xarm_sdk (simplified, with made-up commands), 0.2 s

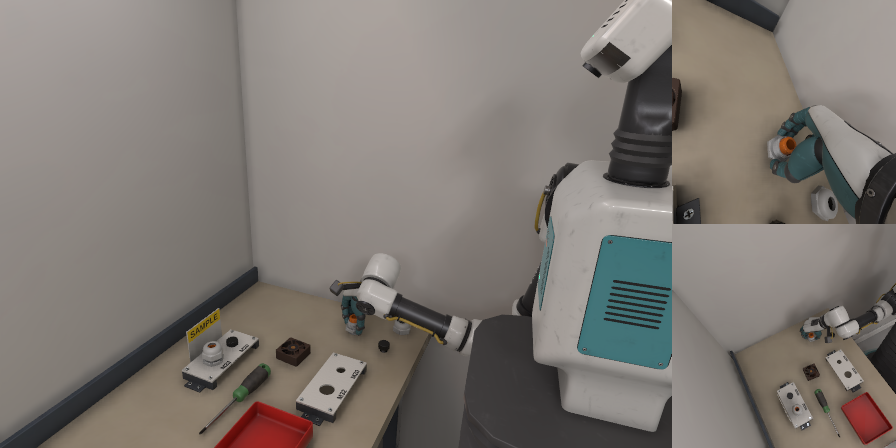R 444 -334 22, 0 0 -100, 67 -74 0, 37, tips 15 21 124, 23 73 126, 7 73 125, -10 40 61, -21 40 55. Base. Camera 141 626 693, 32 -87 -37, -94 -35 1
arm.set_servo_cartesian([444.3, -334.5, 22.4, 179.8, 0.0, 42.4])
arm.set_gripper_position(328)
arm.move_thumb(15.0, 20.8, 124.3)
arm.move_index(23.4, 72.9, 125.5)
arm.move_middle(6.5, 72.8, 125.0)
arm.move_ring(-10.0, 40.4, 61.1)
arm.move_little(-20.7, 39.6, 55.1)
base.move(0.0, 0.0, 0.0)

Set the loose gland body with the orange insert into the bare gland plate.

arm.set_servo_cartesian([444.2, -334.5, 25.9, 180.0, 0.1, 42.5])
arm.set_gripper_position(195)
arm.move_thumb(16.1, 37.4, 121.2)
arm.move_index(22.5, 64.2, 123.3)
arm.move_middle(6.3, 64.3, 123.0)
arm.move_ring(-10.1, 40.4, 59.3)
arm.move_little(-20.8, 39.2, 53.9)
base.move(-0.1, 0.1, 0.0)
